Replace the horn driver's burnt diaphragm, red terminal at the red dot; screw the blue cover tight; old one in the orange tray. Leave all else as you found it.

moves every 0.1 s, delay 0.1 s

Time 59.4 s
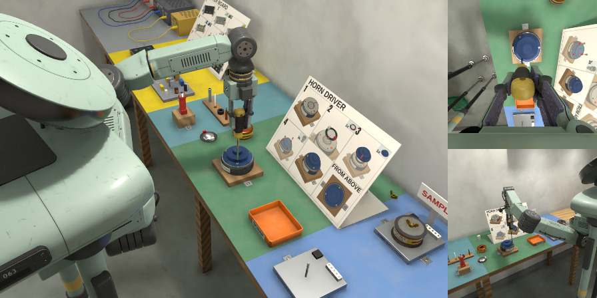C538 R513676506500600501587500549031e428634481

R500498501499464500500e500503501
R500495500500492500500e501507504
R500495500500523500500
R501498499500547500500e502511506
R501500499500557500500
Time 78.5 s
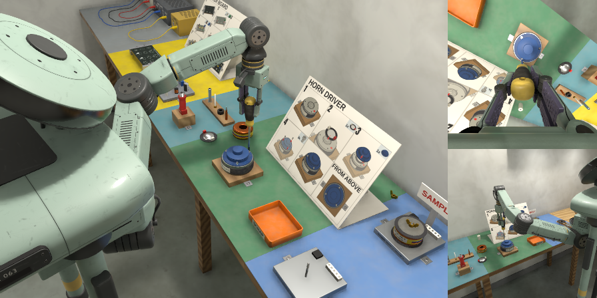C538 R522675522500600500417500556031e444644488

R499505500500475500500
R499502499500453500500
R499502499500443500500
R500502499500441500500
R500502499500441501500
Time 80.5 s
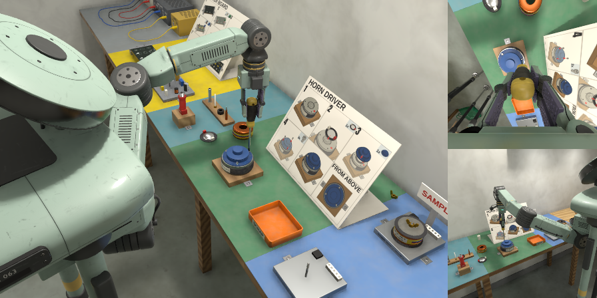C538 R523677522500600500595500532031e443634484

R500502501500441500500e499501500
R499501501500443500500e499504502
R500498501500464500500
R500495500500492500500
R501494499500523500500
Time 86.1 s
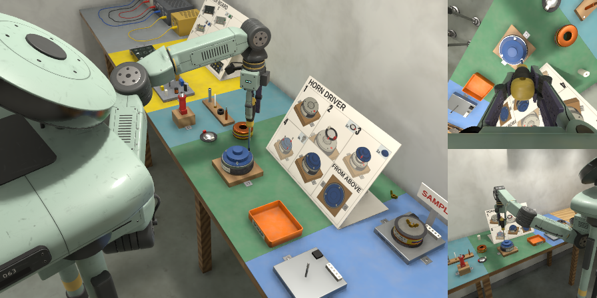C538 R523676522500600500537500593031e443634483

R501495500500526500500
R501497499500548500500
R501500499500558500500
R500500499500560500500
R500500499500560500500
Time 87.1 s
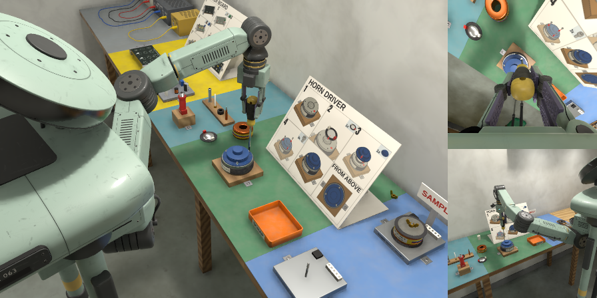C538 R523675521500600500587500451031e444642487

R499500499500561500500e499501500
R499500500500559500500
R499500500500560500500
R499500500500559500500e498498499
R499500500500559500500
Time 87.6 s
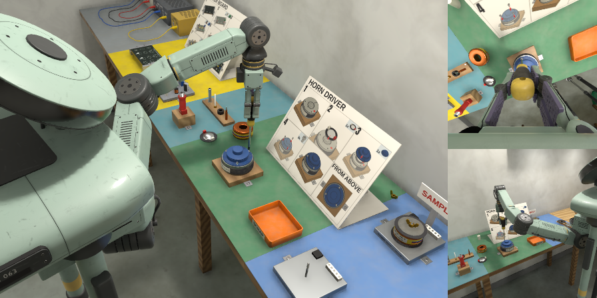C538 R522675521500600500493500400031e444645488

R499499501500561500500
R499500501500560500500e501498500
R500500501500560500500e499494498
R500499501500559500500
R500500501500561500500e501503501
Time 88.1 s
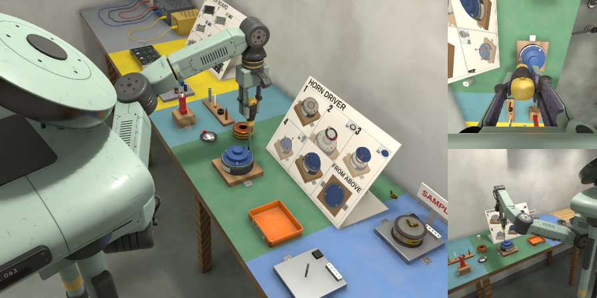C538 R522675521500600500408500461031e443644488

R500501501500560500500e500497499
R500500501500556500500
R500501501500534500500
R500505500500509500500
R500505499500477500500
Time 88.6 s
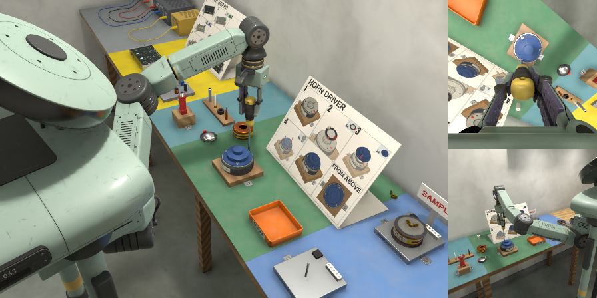C538 R522675522500600500416500555031e444645488

R499503499500453500500
R499502499500443500500
R500502499500441501500
R501502499499439501500e499487494
R500502499500440501500e500491496
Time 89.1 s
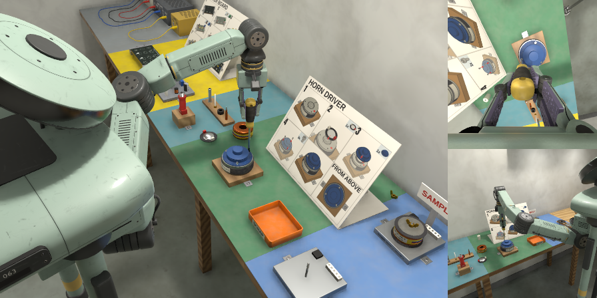C538 R522676521501600500402501480031e442642487

R500502499500440500500
R500502499499440500500
R501502500499440500500
R501502500499441501500
R501502500499440501500e502497499
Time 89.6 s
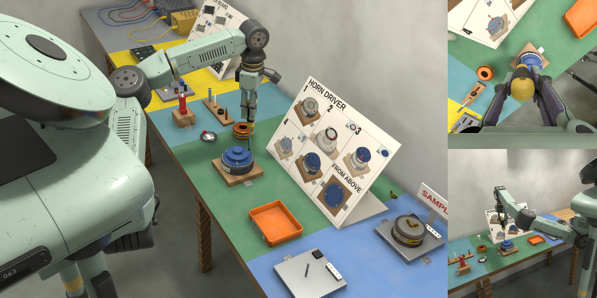C538 R522676521501600501476501403031e442636484

R501502499499439500500
R501502500499441500500e502497499
R501502500499441500500e502503501
R501502500499440500500
R501502500499440500500e502504502
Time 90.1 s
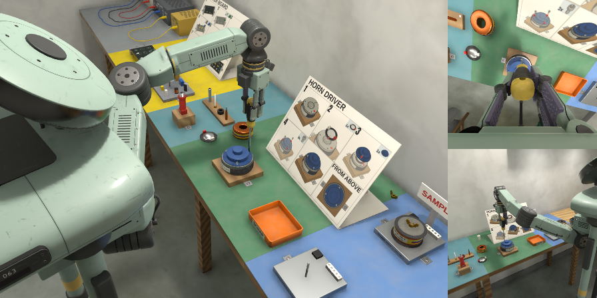C538 R523676521500600500569500428031e442634484

R501502501499441500500
R501502501499441500500e501499500
R500502501500440500500e500500500
R500502501500441500500e500506503
R500502501500439500500
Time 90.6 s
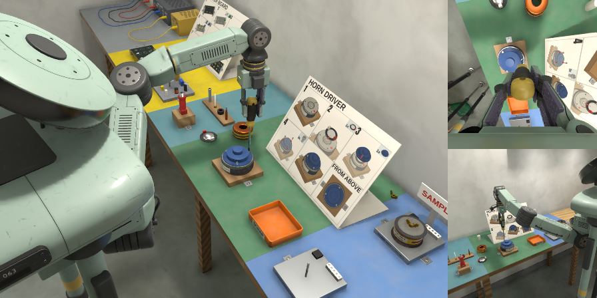C538 R523676522500600500591500541031e443634483

R500501501500445500500e500503501
R500498500500464500500
R500495501500492500500
R500494500500523500500
R501497499500547500500
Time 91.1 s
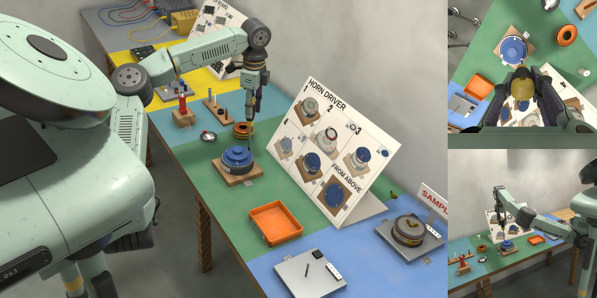C538 R523676522500600500539500592031e443635484

R501500499500558500500
R501500499500559500500
R500499499500561500500
R500500499500560500500
R500500499500559500500
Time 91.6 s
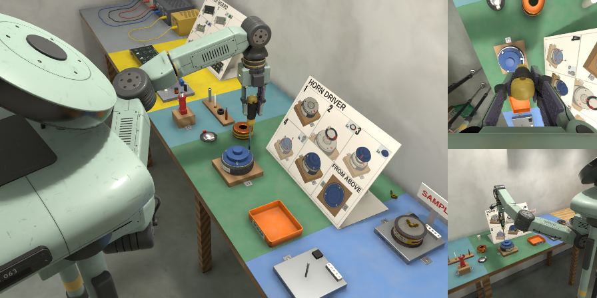C538 R523675521500600500599500515031e444640486

R499500499500559501500
R499500499500561500500
R499500499500559500500
R499500499500560500500e498497499
R499500499500559500500
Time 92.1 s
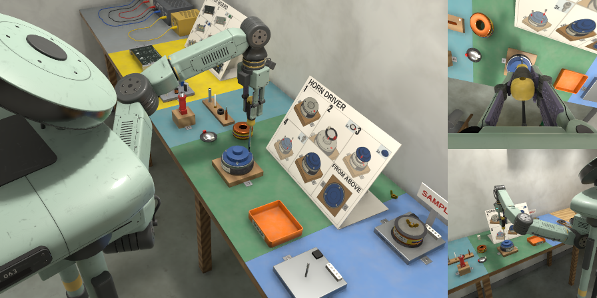C538 R523675521500600500557500418031e444645488

R499499500500560500500
R499500501500560500500e500503501
R499500501500560500500
R499500500500559500500e498495498
R500500501500559500500
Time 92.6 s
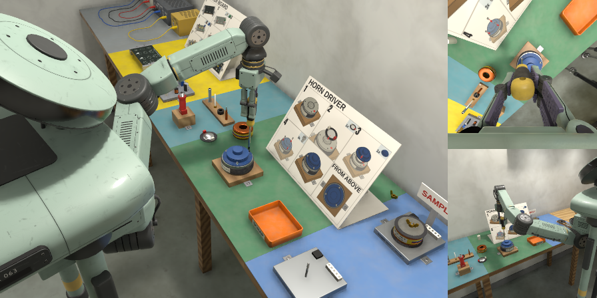C538 R522675521500600500451500413031e444645488

R499499501500560500500
R500500501500561500500e500500500
R500500501500561500500e499494498
R500499501500560500500
R500500501501556500500
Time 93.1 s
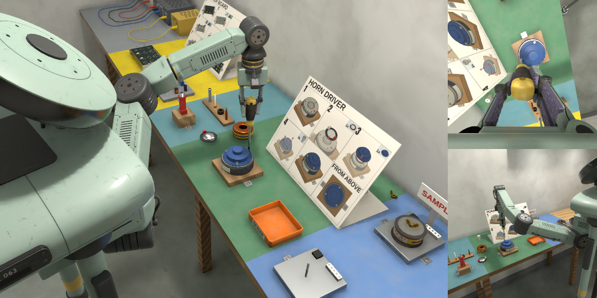C538 R522675521500600500400500506031e444644488

R501501501501534500500
R500500500500512501500
hold
R500499500500500500500
R500500500
